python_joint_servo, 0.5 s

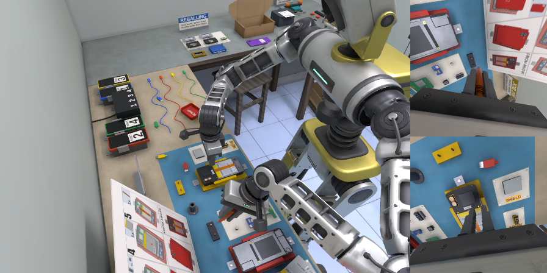R joints 50 21 -65 100 -126 102 63, 402 -60 866, 0 0 -100, 6 -100 0, 14. L joints 47 59 -61 130 -132 78 136, 415 195 934, 44 -12 -89, 84 -29 46, 14. Torso joints 449. Base. Camera 523 553 1615, -12 -69 -71, -98 20 -3
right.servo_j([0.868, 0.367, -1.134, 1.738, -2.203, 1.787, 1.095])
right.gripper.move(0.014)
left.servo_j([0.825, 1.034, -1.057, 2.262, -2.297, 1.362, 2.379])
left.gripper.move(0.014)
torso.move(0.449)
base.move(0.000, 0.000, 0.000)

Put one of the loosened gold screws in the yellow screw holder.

right.servo_j([0.843, 0.366, -1.158, 1.700, -2.234, 1.737, 1.076])
left.gripper.move(0.000)
